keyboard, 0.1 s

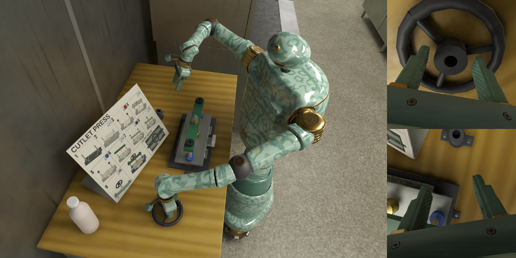R -66 864 1057, -31 94 -10, -27 1 96, 55. L -83 1080 467, 0 100 0, -44 0 90, 57. Base. Camera 2051, 2 76 65, 100 -3 0

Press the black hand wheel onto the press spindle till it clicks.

R> a1 w1
